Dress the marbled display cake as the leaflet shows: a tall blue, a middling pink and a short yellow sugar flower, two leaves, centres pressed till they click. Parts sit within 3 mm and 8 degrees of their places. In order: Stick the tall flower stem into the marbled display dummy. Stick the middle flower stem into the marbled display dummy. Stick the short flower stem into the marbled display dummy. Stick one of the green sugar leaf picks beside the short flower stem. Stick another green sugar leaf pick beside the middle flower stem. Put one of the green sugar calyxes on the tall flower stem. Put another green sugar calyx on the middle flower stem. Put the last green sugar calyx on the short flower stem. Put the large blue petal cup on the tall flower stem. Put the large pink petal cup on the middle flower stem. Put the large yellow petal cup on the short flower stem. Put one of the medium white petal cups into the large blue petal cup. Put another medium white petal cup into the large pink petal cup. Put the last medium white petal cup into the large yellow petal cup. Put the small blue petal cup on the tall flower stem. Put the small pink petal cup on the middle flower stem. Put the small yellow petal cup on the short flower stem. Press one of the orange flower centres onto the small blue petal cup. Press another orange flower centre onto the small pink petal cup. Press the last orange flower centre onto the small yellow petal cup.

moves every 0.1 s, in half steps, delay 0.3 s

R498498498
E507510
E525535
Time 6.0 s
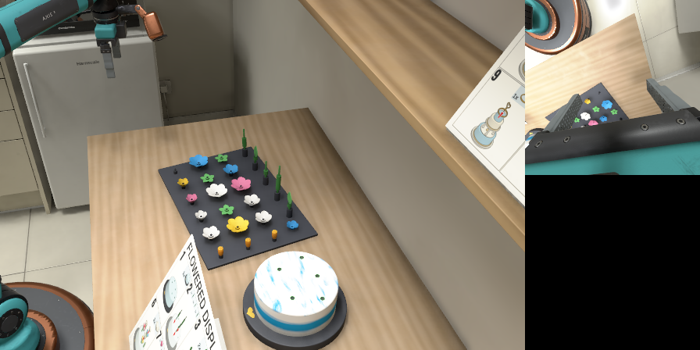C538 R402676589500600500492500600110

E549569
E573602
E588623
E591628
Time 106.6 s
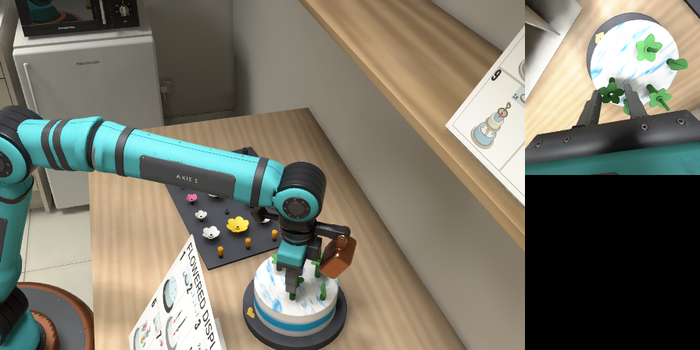C538 R520715434500600501531499595038

R498510501
R498522501
R499530503
R499536503
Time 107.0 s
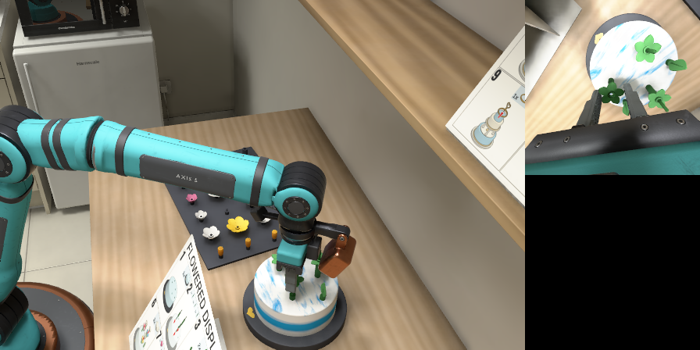C538 R520715434500600501531499595038

R499538503
R498534501
R498528501
hold
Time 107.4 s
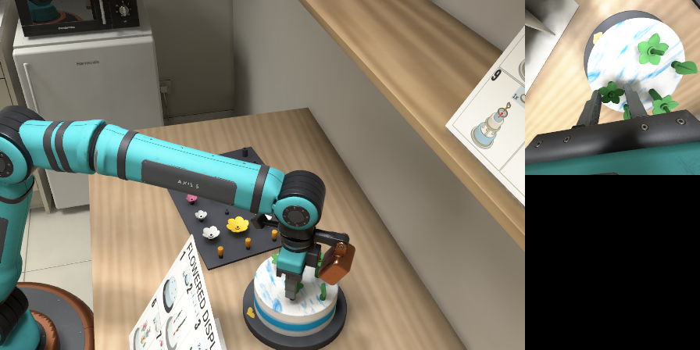C538 R520721434500600501531499595038

R499506503498500501508
hold
hold
hold
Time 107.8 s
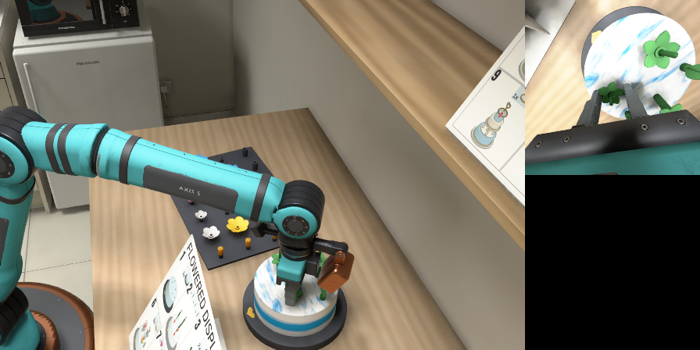C538 R520726434500600501531499595040

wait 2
R496470501
R497442503
R493416511
R486412528500500500523
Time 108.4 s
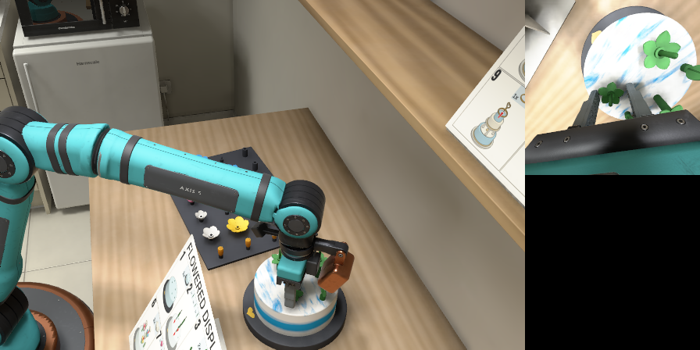C538 R520726434500600500531500595046

R472426557500492500500
R459446587500484500500
R447468611500476500500
R444486622500474500500
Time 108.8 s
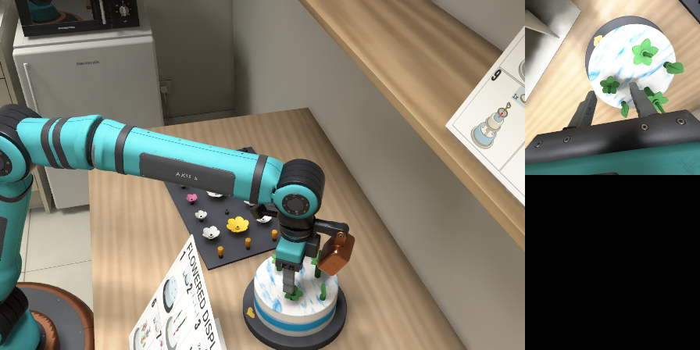C538 R519713437500600500531500595067

R441496626502472500500
R440502627502472500500
R440504625502472500500
R441508626500472500500
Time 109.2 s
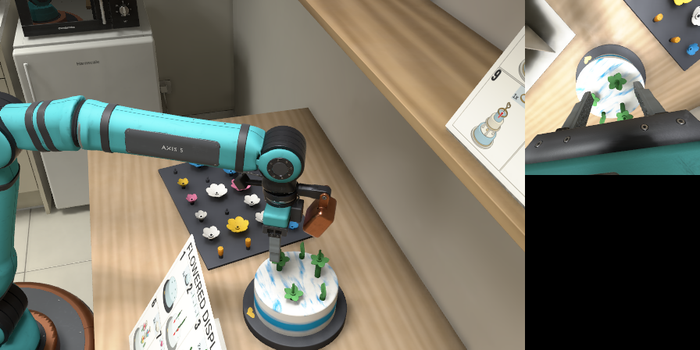C538 R511708454500600500518500598069

R442514625500472500500
R441518624500472500500
R442524622502472500500
R440526621502472500500
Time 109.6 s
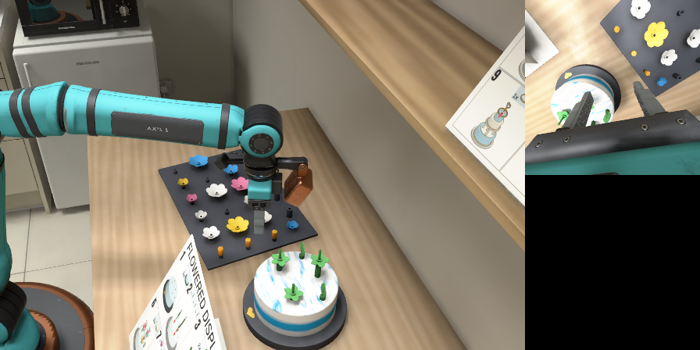C538 R501710475500600500502500600069

R443528622502472500500
R442528622502472500500
R443528622502472500500
R443528623502472500500
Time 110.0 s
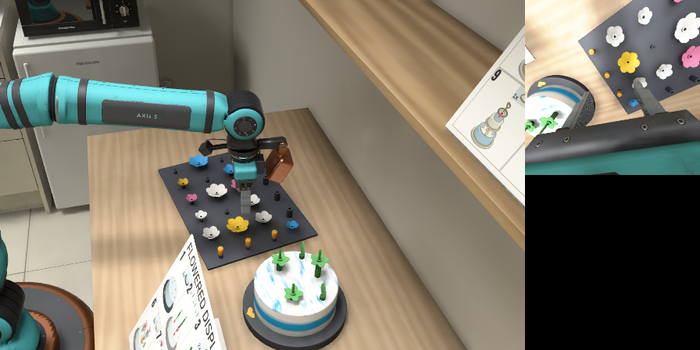C538 R492714496500600500485500599069

R442528621500472500500
R442528622500472500500
R443528622502472501500
R443528622502472501500
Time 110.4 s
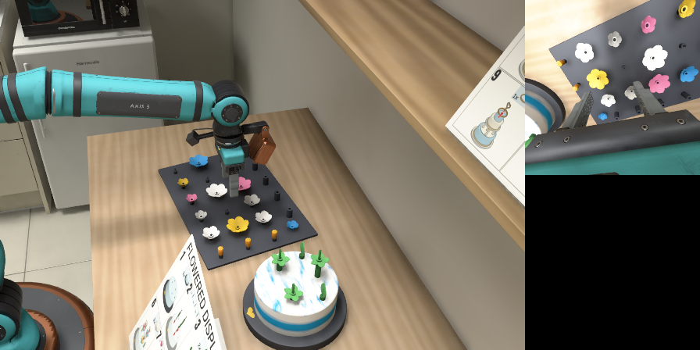C538 R483718514500600500471500596069

R442528621502472501500
R442526621503472499500
R443528621503474499500
R444530620502474501500
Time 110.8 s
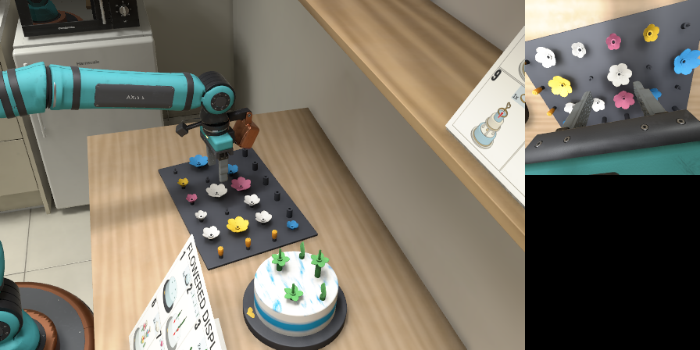C538 R473724538500600499454501589069

R445534617502474501500
R448538611502476501500
R458540587502482501500
R471538559
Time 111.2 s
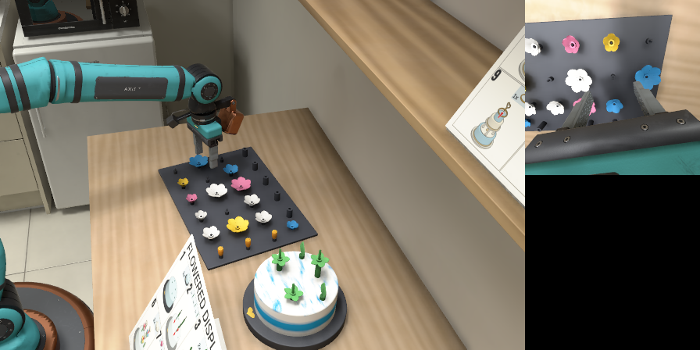C538 R463730558500600500440500580069

R485526532
hold
R497504503
hold
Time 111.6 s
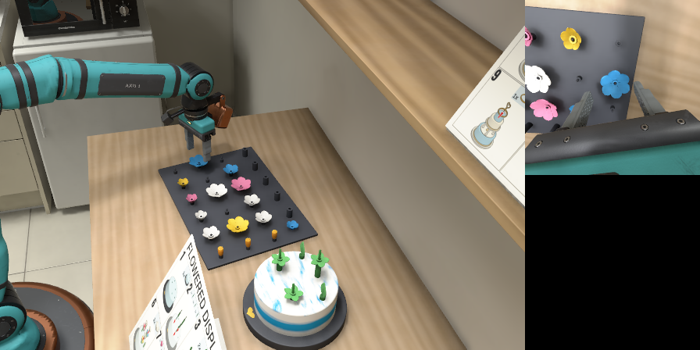C538 R457736572500600500433500574069

hold
hold
hold
hold
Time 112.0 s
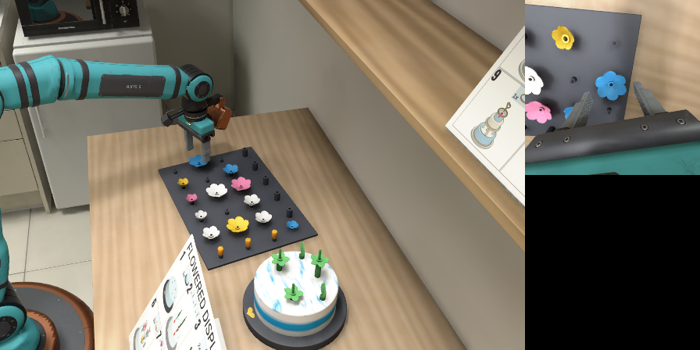C538 R456738573500600500433500574069

R500496494
R498496493
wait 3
R499508499500512497497
R499520499501524499500
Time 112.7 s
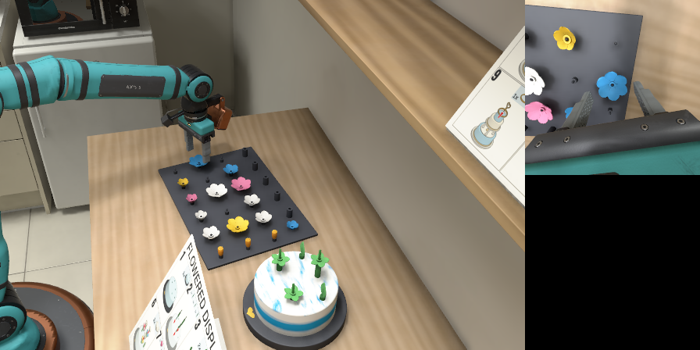C538 R456738573500600500433500574069

R499528499500522500497
R498530499500514500500
R498526499
R498520499
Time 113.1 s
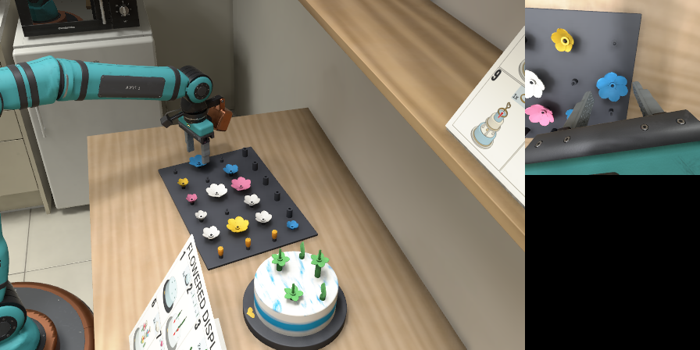C538 R456739573500600500437500578066

hold
hold
R500498497500500500497
hold
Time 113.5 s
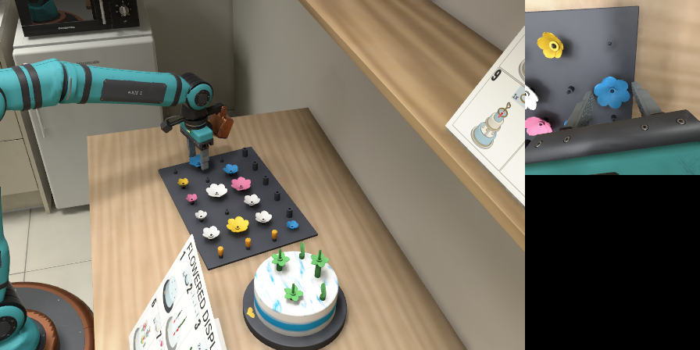C538 R456744573500600500442500581063

R498498499500500500497
hold
R498496499500500500497
hold
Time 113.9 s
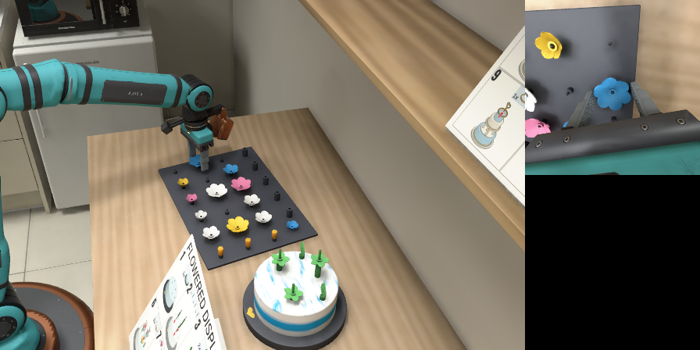C538 R457745573500600500442500581060

R500496497500500500497
hold
R498498499500500500497
hold
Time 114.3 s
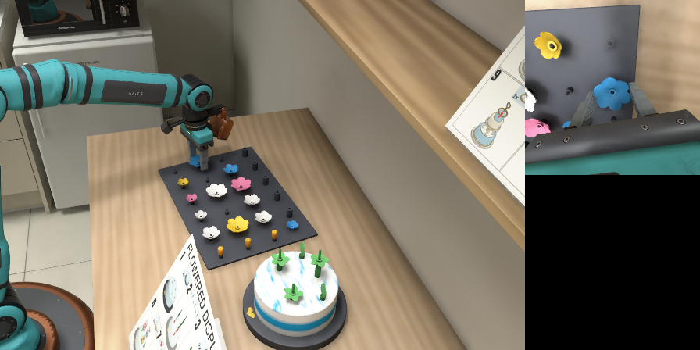C538 R457745573500600500442500581054

R498498499500500500497
R497498498501500498497
R497498498501500498497
R497498498500500500497
R498498499500500500497
R498498499500500500497
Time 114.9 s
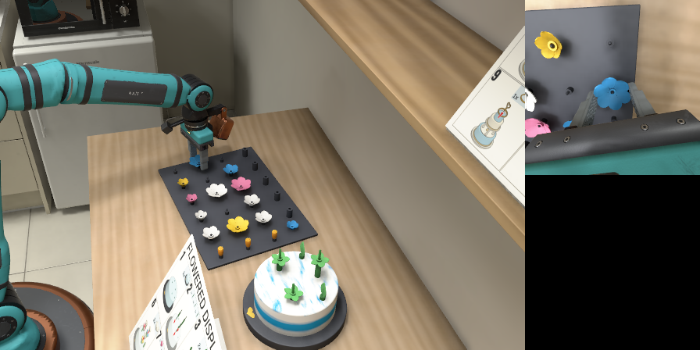C538 R457745573500600500442500581052

R498498499500500500497
R500494497500500500497
R500470497500500500497
R503442492500500500497
R514418473500498500497
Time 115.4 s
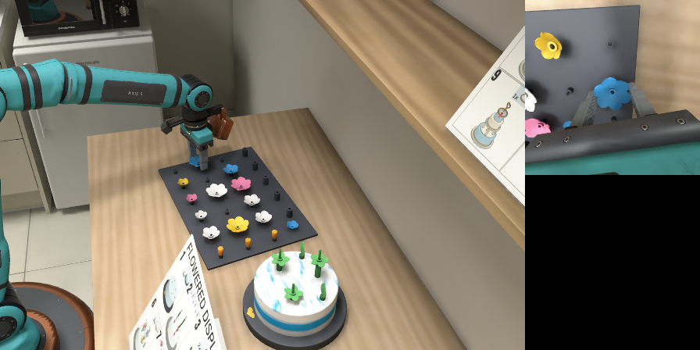C538 R456745573500600500442500581052

R530412448500498500497
R547422421500496500497
R557434401500496500497
R564446393500494500497
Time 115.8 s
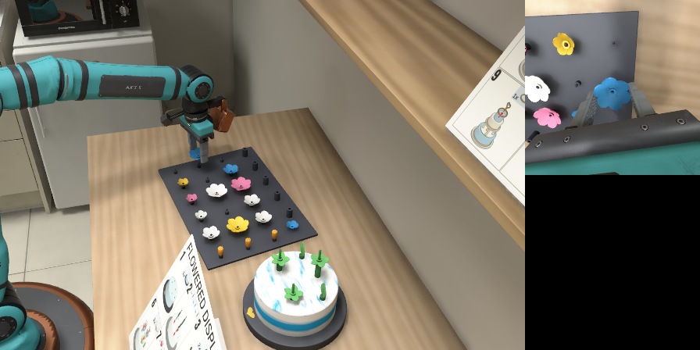C538 R458736571500600500441500581052

R566452387500494500497
R568456386500494500497
R568458386500494500497
R569456386498494499497
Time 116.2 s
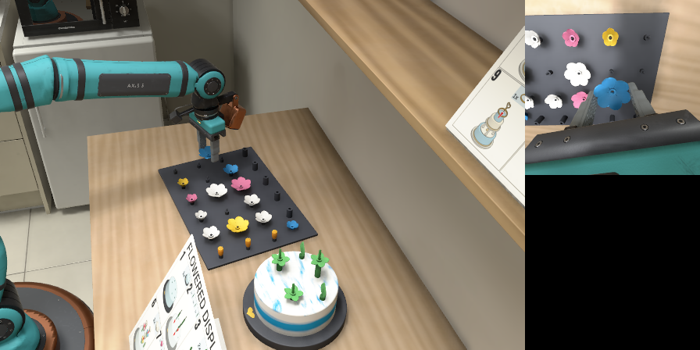C538 R466726557500600500440500580052

R568456386498494499497
R568456385498494499497
R567456384500494500497
R567456386498494499497
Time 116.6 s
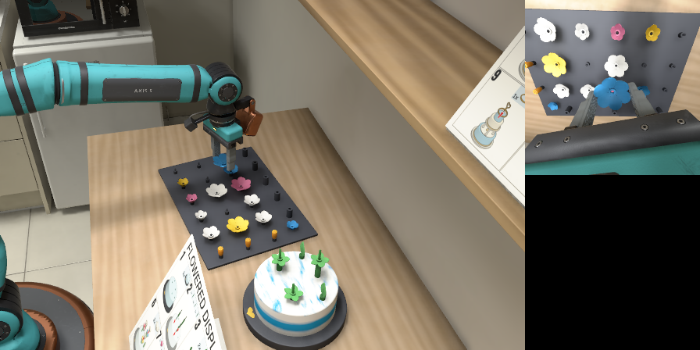C538 R479718536500600500436500577052

R568458387498494499497
R569458388498494499497
R569458387500494500497
R568458386500494500497
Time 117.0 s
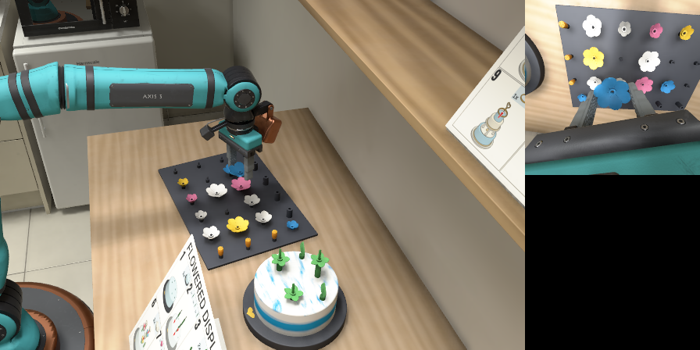C538 R490712520500600501434499575052

R568462385499494499497
R570466385499494499497
R570472384499494499497
R571478384500494500497
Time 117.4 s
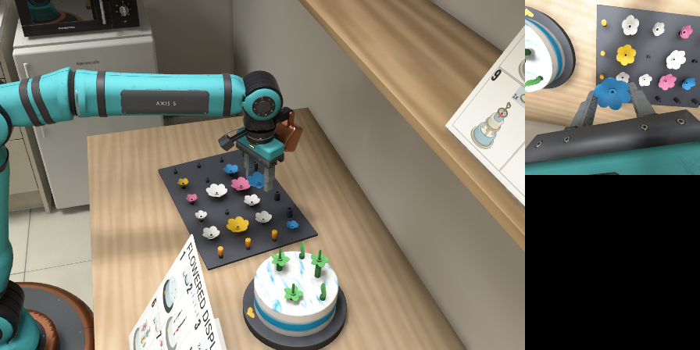C538 R503705498500600501431499573052

R570484384499496499497
R570490383499496499497
R569496382499494499497
R568502384500494500497
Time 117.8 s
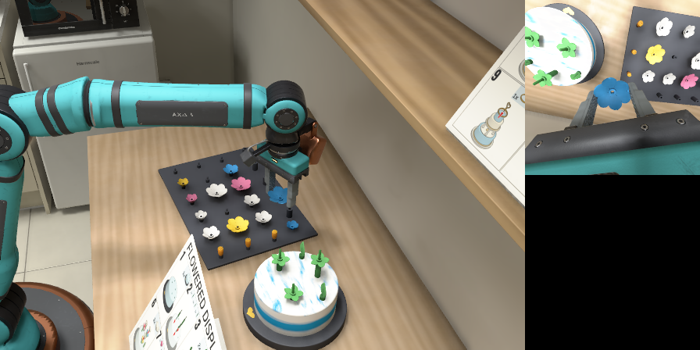C538 R515700479500600501429499570052

R566510390499494501497
R553520413
R537526439497498500497
R517520468499500499497
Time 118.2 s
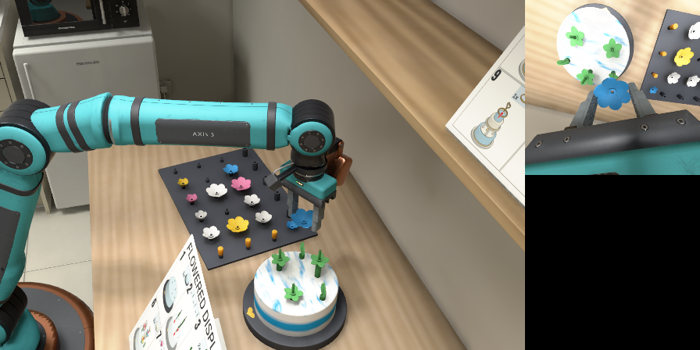C538 R527700459500600501427499568052

R508508488499500499497
R501500499499500499497
R499498501499500499497
R497498503500500500497
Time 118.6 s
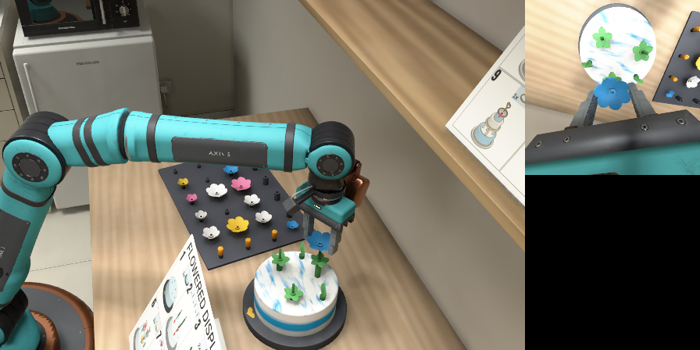C538 R533704449500600500426500567052

R497498503500500500497
R499498501500500500497
R499498501500500500497
R498498504500500500497
R498498504500500500497
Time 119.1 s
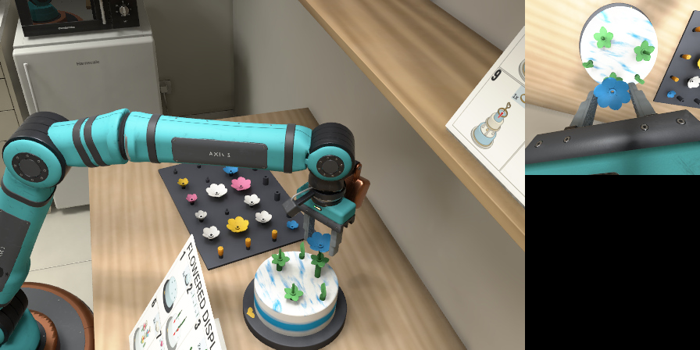C538 R534704449500600500426500567052

R498498504500500500497
R497496503500500500497
R497496503500500500497
R499496501500500500497
R499498501500500500497
R499500501500500500497
R499504501500500500497
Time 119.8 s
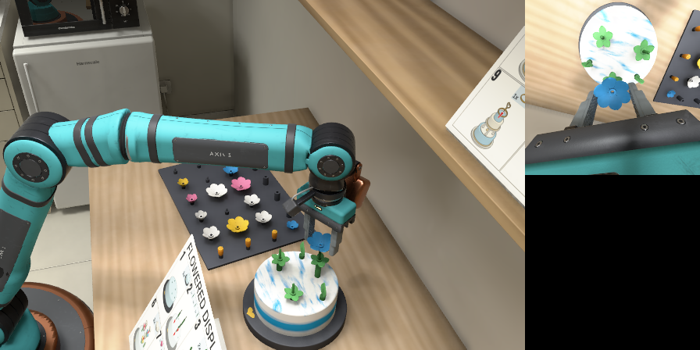C538 R534704449500600500426500567052

R499512501499500499497
R499520501499500499497
R497528503500500500497
R496532501500500500497
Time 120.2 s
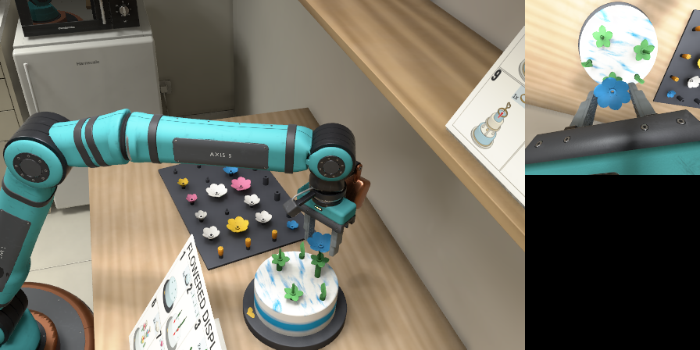C538 R534705449500600500426500567052

R497532500500500500497
R497526500500500500497
R499516501500500500497
R499508501501500499497
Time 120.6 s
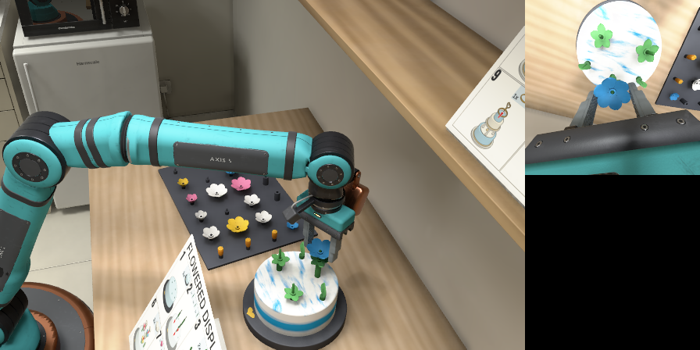C538 R534710449500600500426500567052

R499500501501500499508
hold
hold
hold
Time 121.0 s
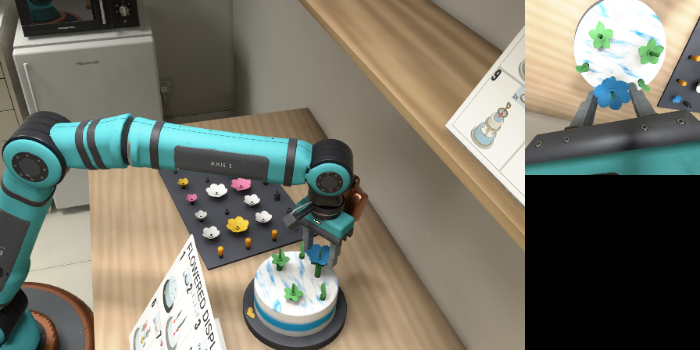C538 R534713449500600500426500567054

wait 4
R497496503
hold
hold
R497468503
R494442505499500499508
R488422522
R476424546500502500500
R462442580500506500500
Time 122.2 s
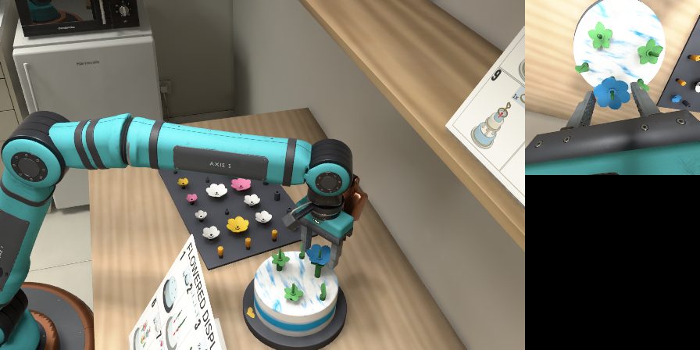C538 R534713449500600501426499567060

R450464605499508501500
R441484622500510500500
R437494629500512500500
R438506628500512500500
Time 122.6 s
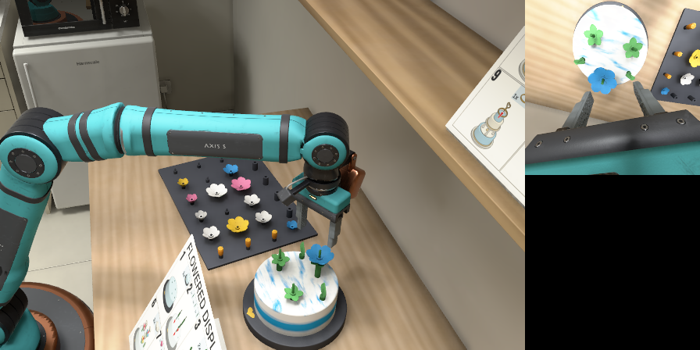C538 R531701455500600500427500568068

R439514628500512500500
R441526626501512501500
R442534623501512501500
R442544620501512501500
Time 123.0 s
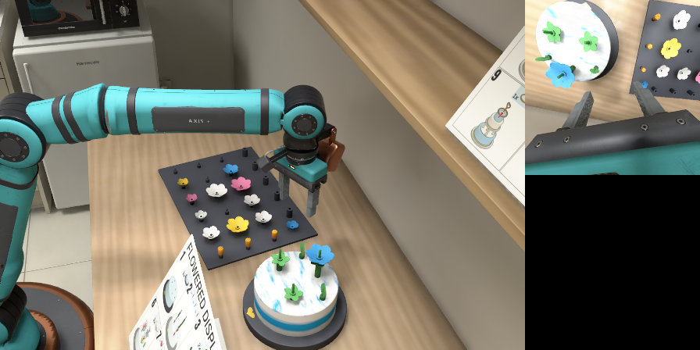C538 R521699476500600500431501573068

R443552617501512498500
R444558615501512498500
R445562615501512498500
R447564613502510501500
